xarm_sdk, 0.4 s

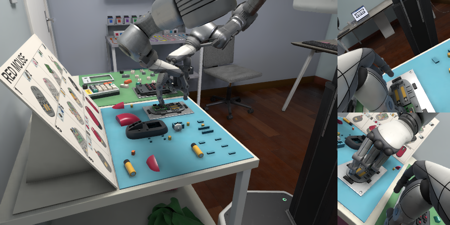R 475 -174 59, 11 12 -99, 85 50 16, 21, tips 15 25 122, 17 77 124, 7 47 81, -11 43 72. L 486 -49 41, -12 7 -99, 91 40 -8, 46, tips 12 -8 133, 16 -94 136, 6 -47 80, -11 -43 71. Base. Camera 495 720 363, 1 -90 -44, -100 -1 0
right.set_servo_cartesian([474.7, -174.0, 58.8, 170.9, -3.0, 120.7])
right.set_gripper_position(171)
right.move_thumb(15.5, 24.8, 122.1)
right.move_index(17.4, 76.6, 123.7)
right.move_middle(6.7, 47.1, 80.7)
right.move_ring(-10.8, 43.3, 71.8)
left.set_servo_cartesian([485.8, -49.0, 41.3, -175.6, -6.6, 113.2])
left.set_gripper_position(381)
left.move_thumb(11.7, -8.2, 133.4)
left.move_index(16.0, -94.3, 135.6)
left.move_middle(6.3, -47.4, 79.9)
left.move_ring(-10.6, -43.2, 71.4)
base.move(0.0, 0.0, 0.0)

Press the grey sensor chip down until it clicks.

right.set_servo_cartesian([477.3, -174.7, 57.1, 171.1, -3.0, 120.7])
right.set_gripper_position(168)
right.move_thumb(15.6, 24.8, 122.0)
right.move_index(17.1, 76.5, 124.2)
right.move_middle(6.7, 47.0, 81.1)
right.move_ring(-11.6, 43.3, 71.4)
left.set_servo_cartesian([484.6, -48.2, 50.8, -172.6, -6.9, 112.3])
left.set_gripper_position(310)
left.move_thumb(13.7, -15.9, 125.0)
left.move_index(16.0, -87.3, 127.6)
left.move_middle(6.2, -47.4, 80.0)
left.move_ring(-10.6, -43.2, 70.9)
